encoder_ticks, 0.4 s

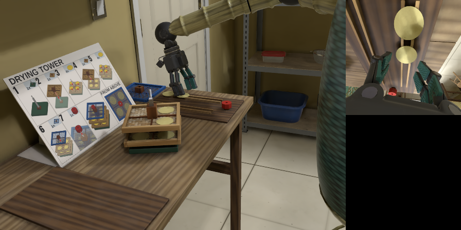R joints 97 40 64 74 -68 -89 31, 822 -326 51, -34 0 -94, -4 -100 1, 66. Torso joints 649. Camera 1 714 560, 59 -69 -43, -78 -63 -7
3153,2503,2781,2888,1272,1038,2405,66,649

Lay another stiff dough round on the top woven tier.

3141,2501,2786,2885,1265,1044,2404,66,649
